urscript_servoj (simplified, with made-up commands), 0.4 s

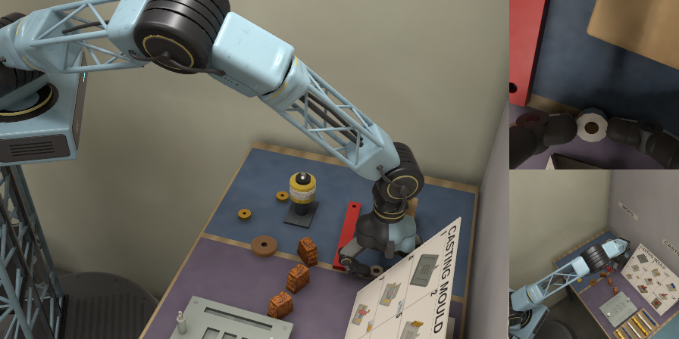R joints 44 63 29 81 -36 46 8, 761 -341 861, 0 1 -100, 98 -17 -1, 24, tips 0 -27 157, 30 117 163, 0 21 159, -30 116 164. Torso joints 608. Camera 404 -1133 1842, 10 76 -64, 99 -14 -1
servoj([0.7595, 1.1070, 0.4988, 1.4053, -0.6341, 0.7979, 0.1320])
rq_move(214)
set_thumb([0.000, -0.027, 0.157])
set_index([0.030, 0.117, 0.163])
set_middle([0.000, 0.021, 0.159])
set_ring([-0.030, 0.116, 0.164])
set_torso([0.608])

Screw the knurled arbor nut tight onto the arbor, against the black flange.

servoj([0.7895, 1.0170, 0.5472, 1.4293, -0.6093, 0.8723, 0.1044])
rq_move(240)
set_thumb([0.000, -0.018, 0.154])
set_index([0.030, 0.104, 0.172])
set_middle([0.000, 0.008, 0.154])
set_ring([-0.030, 0.104, 0.172])
